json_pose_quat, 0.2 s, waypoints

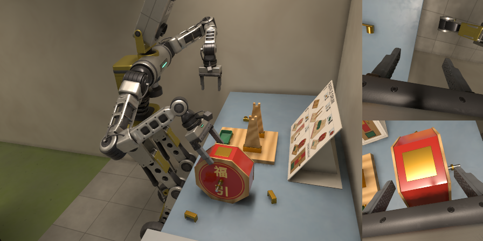R 406 -430 195, 57 -10 -81, -18 -98 0, 110. L 309 129 198, -2 0 -100, -99 11 2, 78. Base. Camera 546 -1263 808, -25 83 -49, 97 23 -11
{"right": {"position": [0.406, -0.430, 0.195], "rotation": [0.026, 0.948, -0.087, 0.305], "gripper": 0.110}, "left": {"position": [0.309, 0.129, 0.198], "rotation": [0.006, 0.667, -0.745, -0.007], "gripper": 0.078}, "base": [0.000, 0.000, 0.000]}

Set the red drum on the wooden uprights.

{"right": {"position": [0.406, -0.430, 0.191], "rotation": [0.026, 0.948, -0.087, 0.306]}}
